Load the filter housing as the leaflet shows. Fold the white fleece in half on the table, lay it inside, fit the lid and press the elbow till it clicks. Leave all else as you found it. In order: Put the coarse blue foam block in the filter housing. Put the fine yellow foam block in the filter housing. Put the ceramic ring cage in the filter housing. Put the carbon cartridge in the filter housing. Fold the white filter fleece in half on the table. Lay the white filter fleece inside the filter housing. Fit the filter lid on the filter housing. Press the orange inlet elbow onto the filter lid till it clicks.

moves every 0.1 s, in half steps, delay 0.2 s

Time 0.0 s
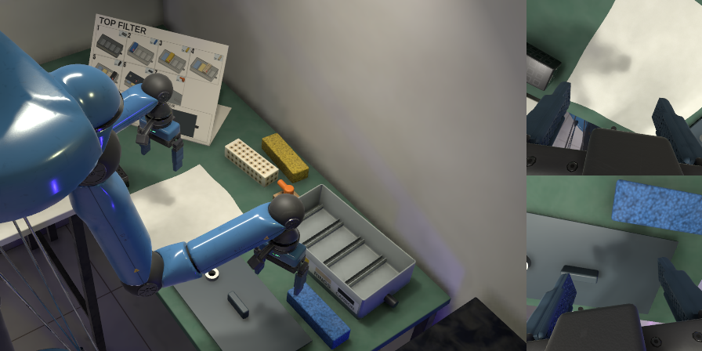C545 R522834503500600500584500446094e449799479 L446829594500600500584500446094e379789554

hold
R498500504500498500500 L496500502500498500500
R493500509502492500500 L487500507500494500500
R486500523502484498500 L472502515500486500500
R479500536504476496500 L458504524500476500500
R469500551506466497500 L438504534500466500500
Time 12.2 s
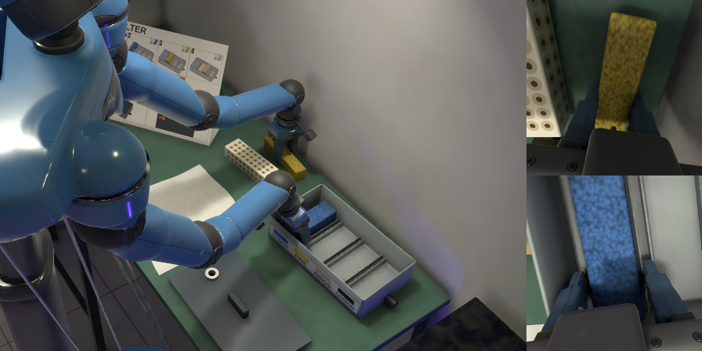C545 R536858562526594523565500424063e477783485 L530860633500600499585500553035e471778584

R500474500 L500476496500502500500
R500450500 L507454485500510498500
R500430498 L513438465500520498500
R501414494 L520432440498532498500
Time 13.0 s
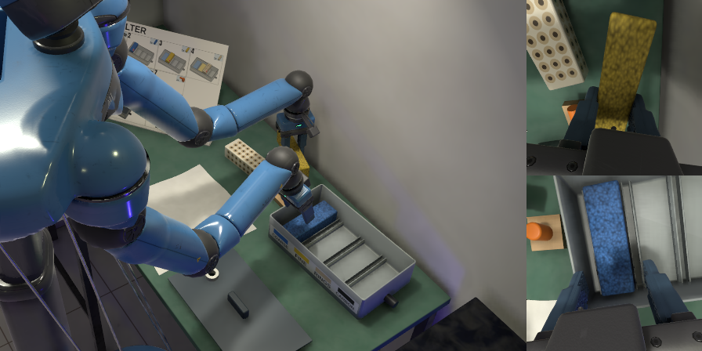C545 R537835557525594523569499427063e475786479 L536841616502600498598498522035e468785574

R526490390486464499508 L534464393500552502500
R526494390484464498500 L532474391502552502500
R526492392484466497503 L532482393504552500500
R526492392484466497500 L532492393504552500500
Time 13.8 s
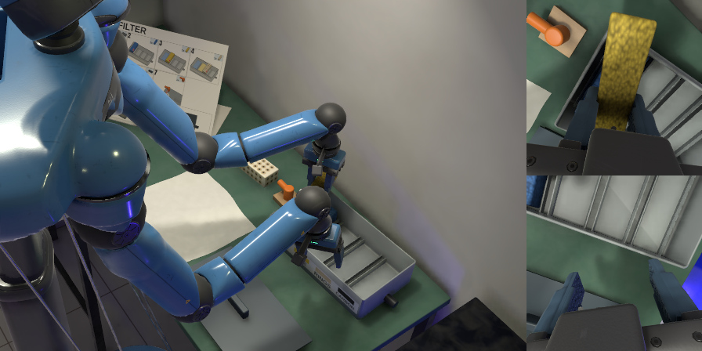C545 R548830510520597514595484475075e473795458 L551832570499600500584500445035e474787555

R519494425490474495500 L520510434500532498500
R513494449492482495500 L512508457498522498500
R507496471494490497500 L508504477498514500500
R503500488498494500500 L503500490
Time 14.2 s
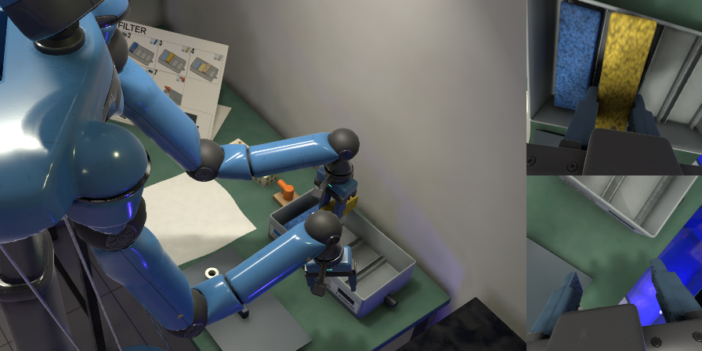C545 R553829493522597511598479495079e472796452 L556834554500600500567500426035e476785549

R502500496500498500500
hold
L500500500
L500502500
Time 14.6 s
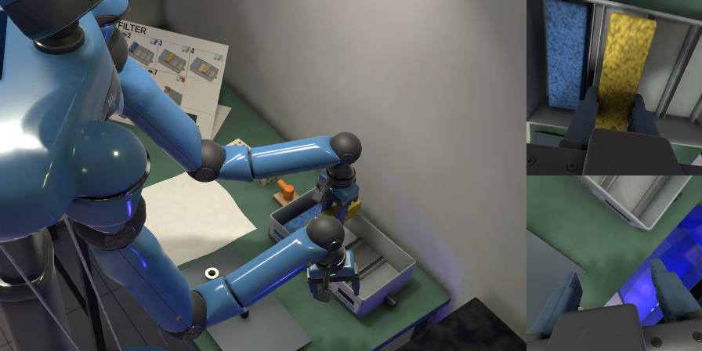C545 R553829492522597511598478497079e472796452 L556835553500600500565500424035e477785548

L500510500
L500522500
L500542500
L500558502
L498566502
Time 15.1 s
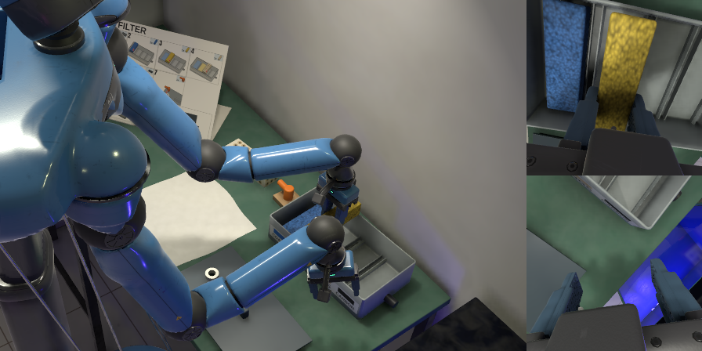C545 R553829492522597511598478497079e472796452 L556838553500600500565500424035e477785548

L500564500
L500552500
L500540500
L500530500
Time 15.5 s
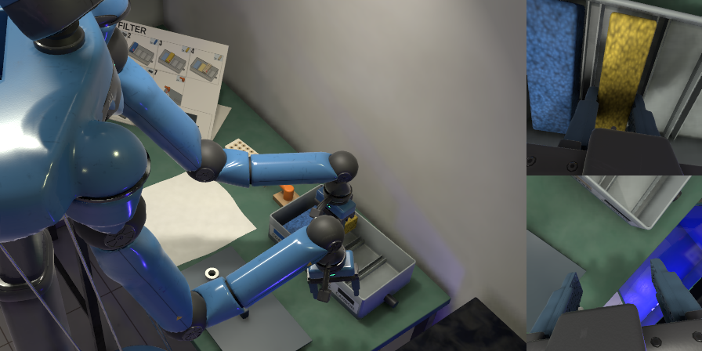C545 R553829492522597511598478497079e472796452 L556852553499600500565500424035e477785548

L500522500500500500528
hold
L500502500
hold
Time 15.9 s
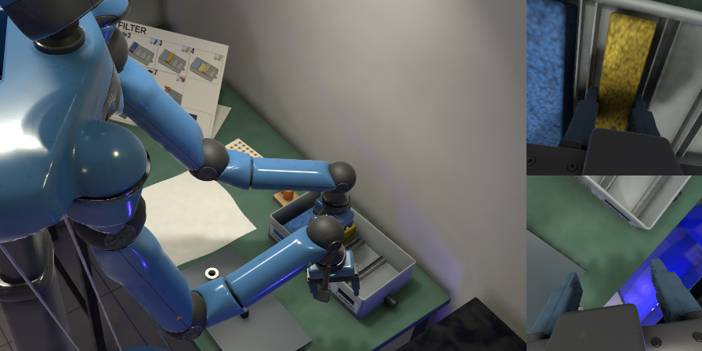C545 R553829492522597511598478497079e472796452 L556859553499600500565500424035e478784548

hold
hold
L498496500
L498486500
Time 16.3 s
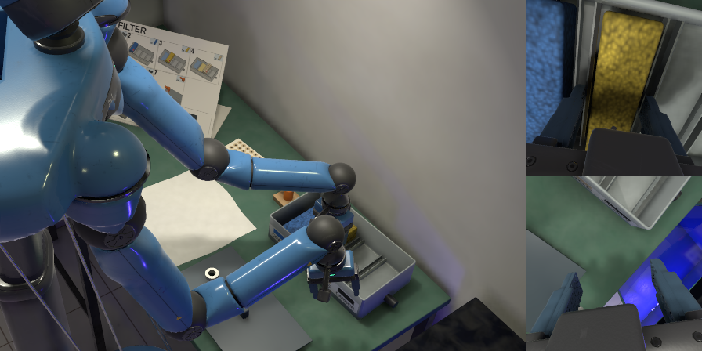C545 R553829492522597511598478497079e472796452 L556859553499600500565500424063e478784548

L500472500
L500448500
L498426500
L496412504500498500500
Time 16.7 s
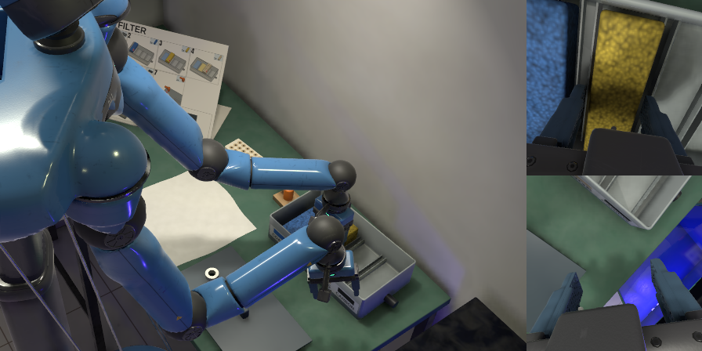C545 R553829492522597511598478497079e472796452 L556854553499600500565500424063e477785548

L491412511500492500503
L477446536502474498500
L462488561502458496504
L451510576502448496500
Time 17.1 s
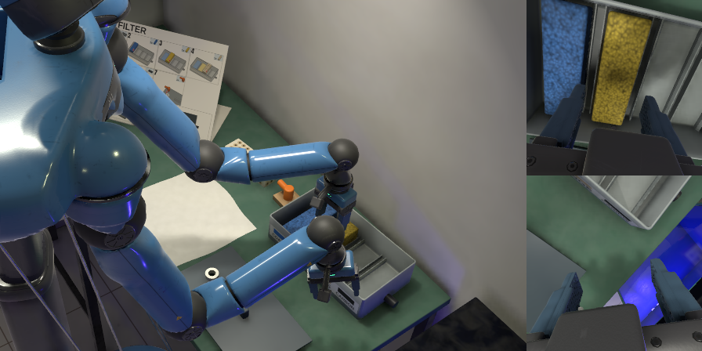C545 R553829492522597511598478497079e472796452 L555836555501600500569499427063e474787550

L448512581504446496500
L446512583506444497500
L446510583506444499505
L444510585506444499500
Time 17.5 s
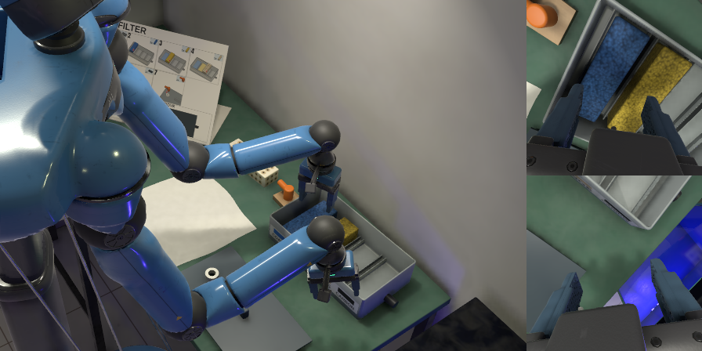C545 R553829492522597511598478497079e472796452 L544838572503600503591498459067e464792554

L444508587508444501500
L442510587508444503500
L442512585506444503504
L442516585506444503500
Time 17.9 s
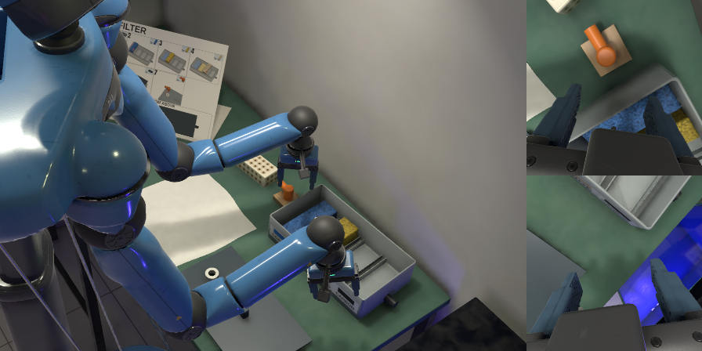C545 R553829492522597511598478497079e472796452 L532840591501600509600499501072e457794558

L444518585508444503500
L446520577508448503500
L451520570506452503503
L458516558504460502500
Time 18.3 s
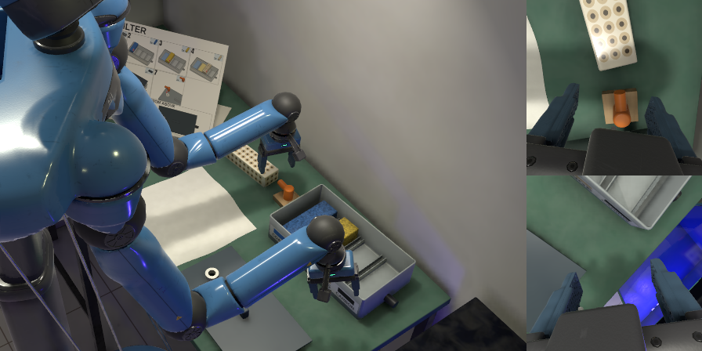C545 R553829492522597511598478497079e472796452 L519844609494599512590500543076e454795562

L467512547504470502500
L479508530504480502500
L488504517502488502500
L495500508
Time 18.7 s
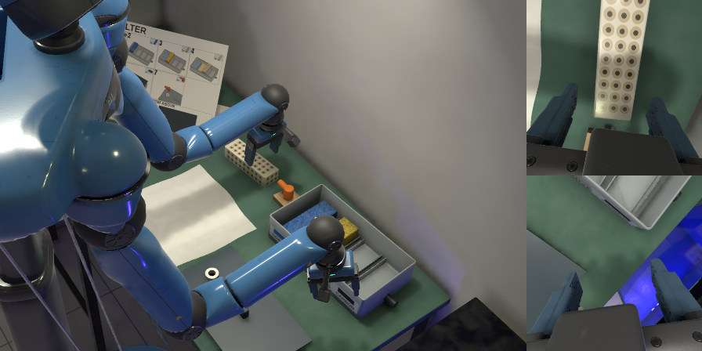C545 R553829492522597511598478497079e472796452 L511847621489599513575500566079e453794566

hold
L500500500500500500500
hold
L500502500500500500497
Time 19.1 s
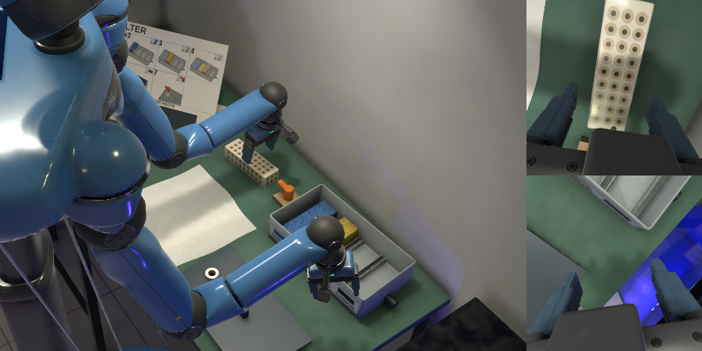C545 R553829492522597511598478497079e472796452 L510848623488598513573500569079e453794567

L498510500
L496524502500500500491
L496540504
L496550504500500498489
L498544502
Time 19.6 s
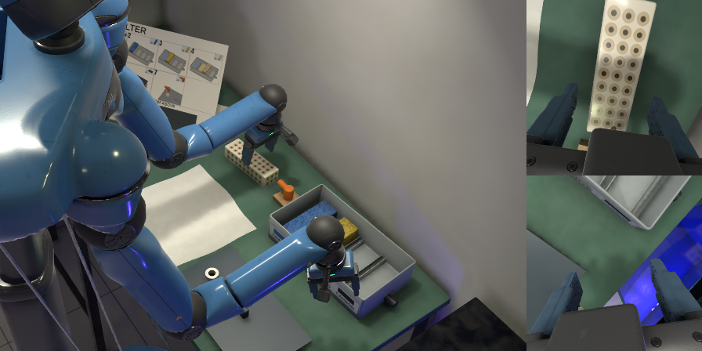C545 R553829492522597511598478497079e472796452 L509852623488598513573500569073e453794567

L498530500500500500476
L500514500
hold
hold
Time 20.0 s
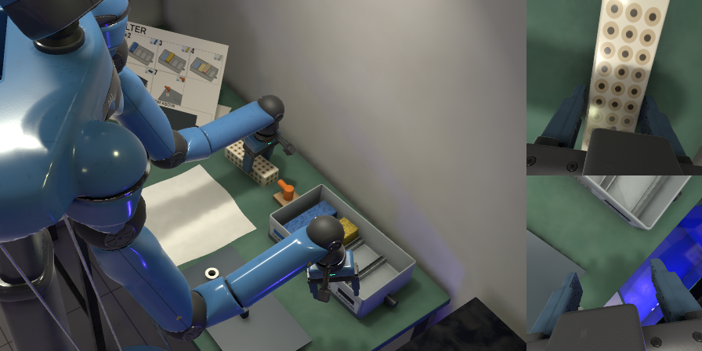C545 R553828492522597511598478497079e472796452 L509860623488599513573500569055e453794567

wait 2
L500502498
L500492498
L500476498
L507450493500508500500
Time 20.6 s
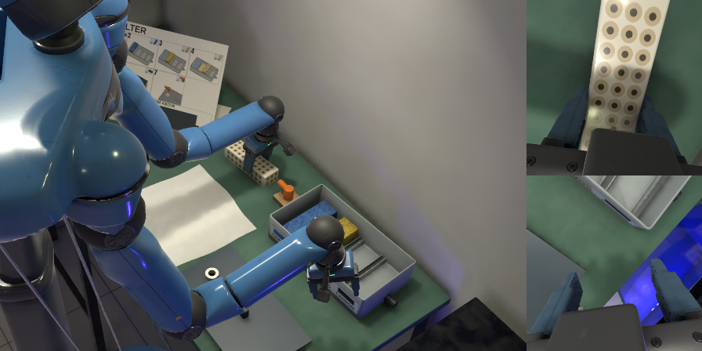C545 R553829492522597511598478497079e472796452 L509859623488599512573500569055e453794567

L514432479500518500500
L525422464502532500500
L535422449502544500500
L546430434500550500500
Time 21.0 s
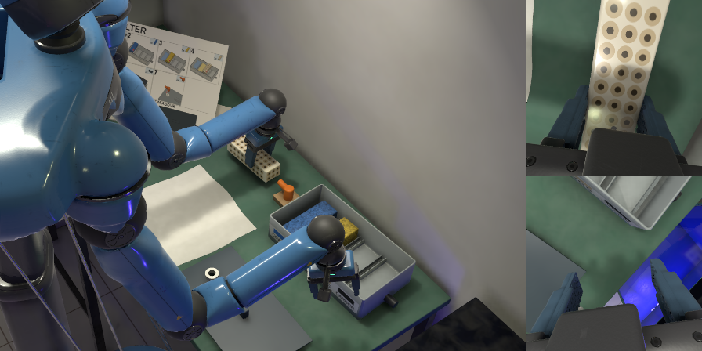C545 R553829492522597511598478497079e472796452 L511849620490599514579500561055e453795564

L554442421500550500500
L556458413500548500500
L557472407500544500500
L559482403500542500500
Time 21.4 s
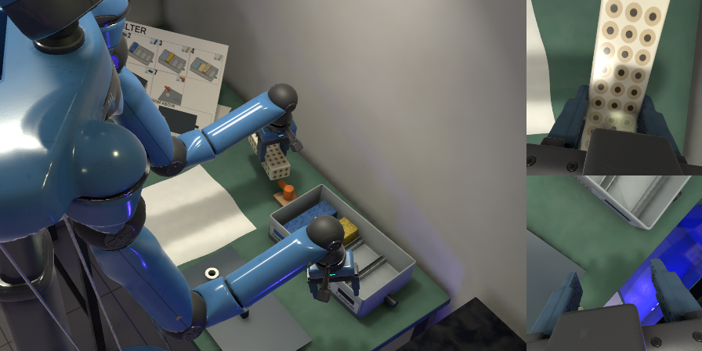C545 R553829492522597511598478497079e472796452 L522835605496598517596499528055e455795559

L559486403500540500500
L559488403498540500500
L560492401498540500500
L560494401500542498500
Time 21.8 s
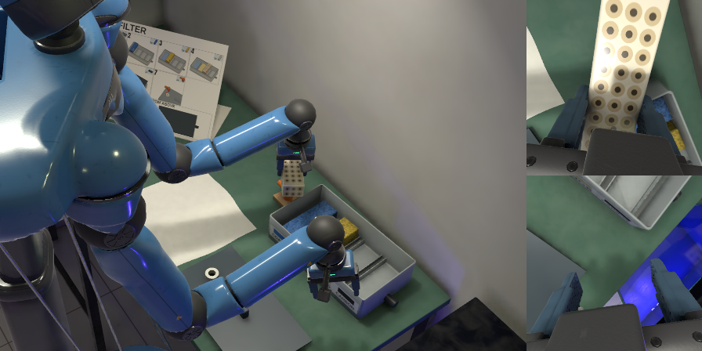C545 R553829492522597511598478497079e472796452 L535831584501598518600500497055e460794553

L560496401500544498500
L560500401500546500500
L559504403500546500500
L557508407500546500500
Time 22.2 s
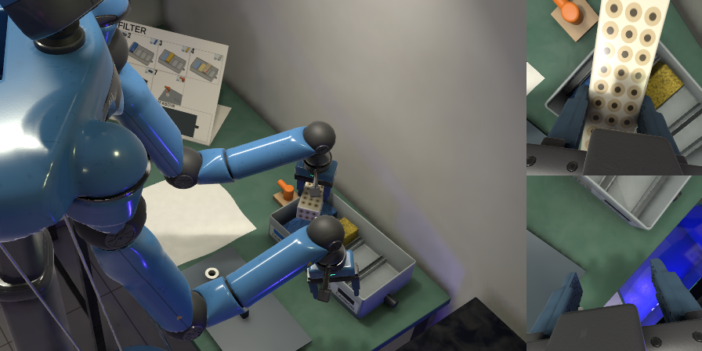C545 R553829492522597511598478497079e472796452 L548830562507598516593499464055e467791547

L554512413500546500500
L545512426500540500500
L536510443500532498500
L523506464500522498500
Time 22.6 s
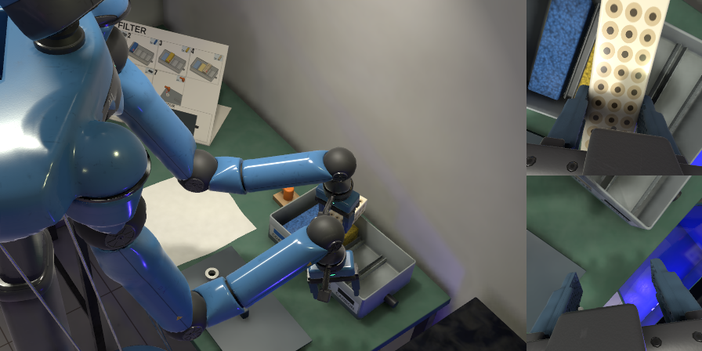C545 R553829492522597511598478497079e472796452 L560833542511599513575500434055e476786540

L512500479500512500500
L505498490500506500500
L502498498
hold
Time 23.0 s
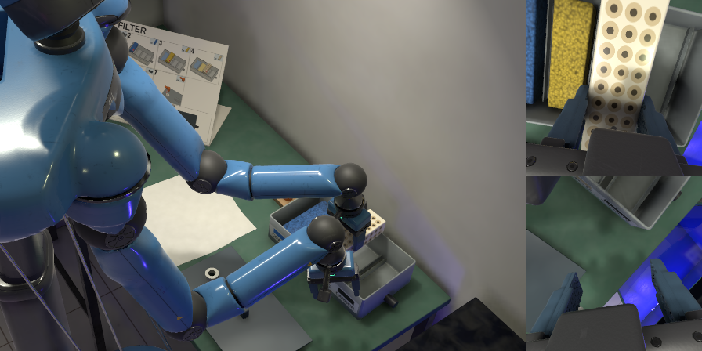C545 R553829492522597511598478497079e472796452 L565834535513598512565500424055e478784538

hold
L498508502
L498522502
L498540500
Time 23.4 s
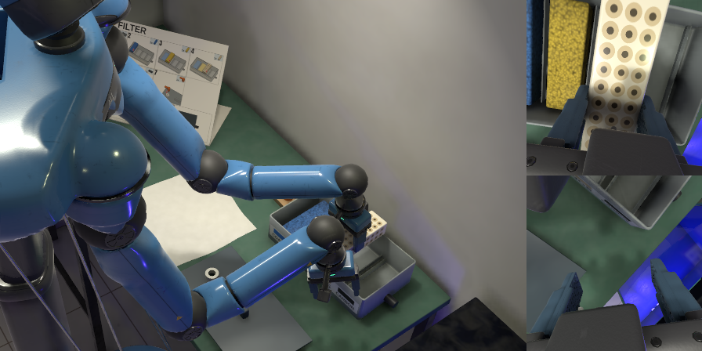C545 R553829492522597511598478497079e472796452 L565835535513598511565500424055e478784538

L500554500
L500562500
L500562500
L500552500
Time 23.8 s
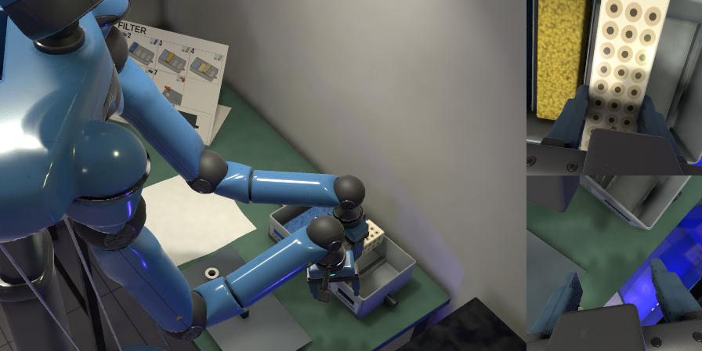C545 R553829492522597511598478497079e472796452 L565847535513598511565500424055e478784538

L500538500
L500526500
L498520500498500500510
L498510500498500500508
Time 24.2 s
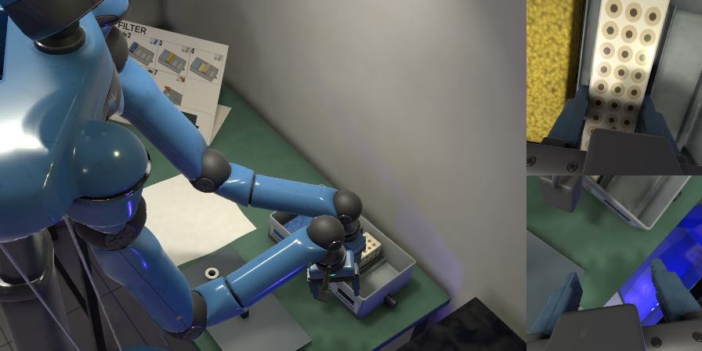C545 R553829492522597511598478497079e472796452 L565857535513598511565500424055e480783538

hold
hold
hold
hold
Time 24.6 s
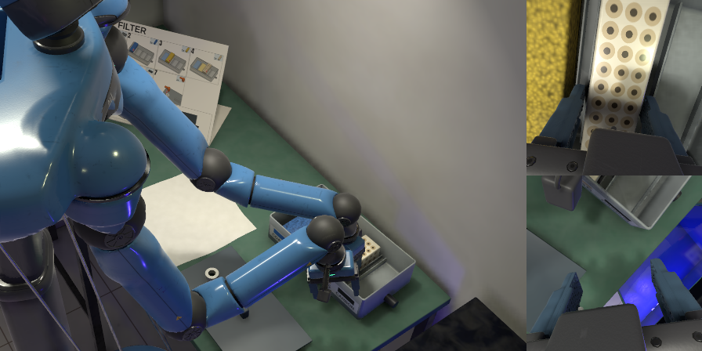C545 R553829492522597511598478497079e472796452 L565858535513599511565499424063e480782538

hold
L498488498
L500472500
L500448500
R498498502 L498426500
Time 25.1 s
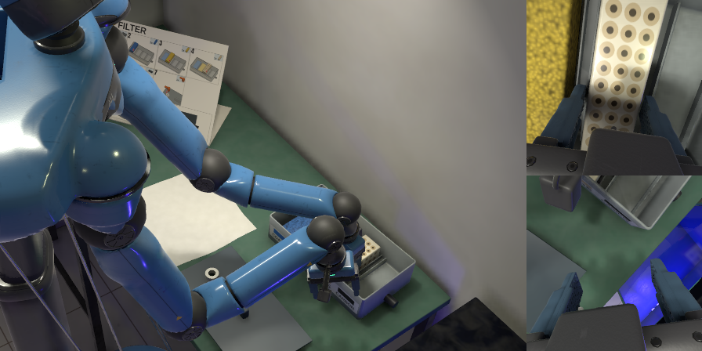C545 R553829492522597511598478497079e472796452 L565854535513599511565499424063e479783538

R493500509 L496412502500502500500
R488502519504500500500 L493412507500508500500
R479504532506500503500 L480446522500524502500
R470504545508500505500 L466486537500542504500
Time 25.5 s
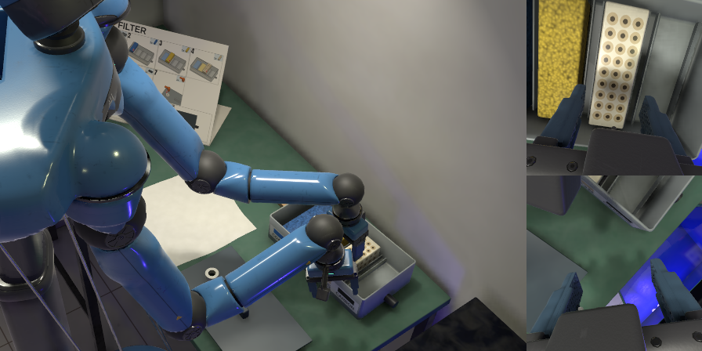C545 R552829494522597512598479497079e471796452 L564838536514598510563499422063e477785539

R462506559510498505500 L459506546500552504500
R457506570514498505500 L457510548498556504500
R453506576513498507500 L453510548499556506500
R448508577515498507500 L453508548501556506497
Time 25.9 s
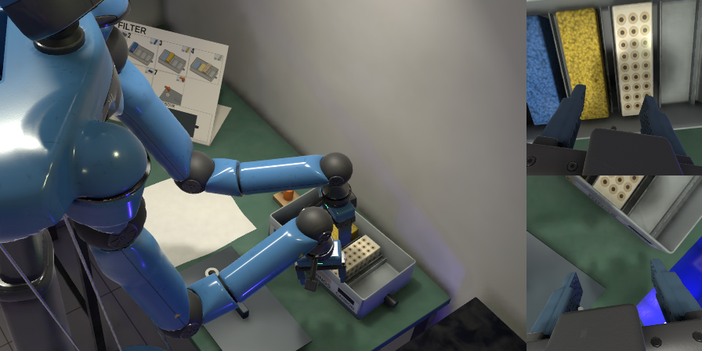C545 R544830506518596519598482496079e469797454 L556837545514599504531499405063e469790544

R448508579515498507500 L455506548500556504500
R450508580515498507500 L455504548500556504500
R450508580515498507500 L455502548502556504500
R448508579515498507500 L455500548504556504500
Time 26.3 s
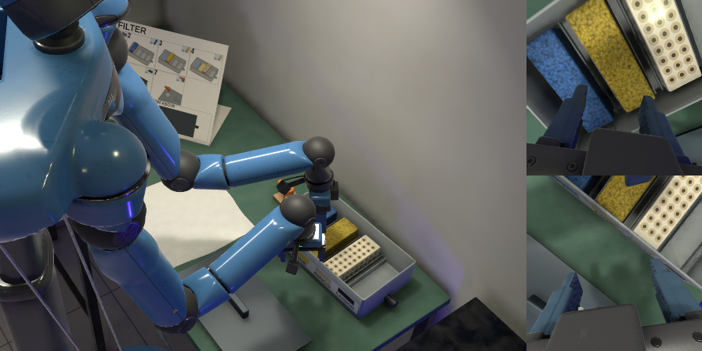C545 R533832524512595530599488496079e466797456 L546838555511599498488499401060e461794549

R448506579515496507500 L455500548504558504500
R448506579515496507500 L455500548504558504500
R453506576513496507500 L455502546504556504500
R455506570514498505500 L457504546504556504497
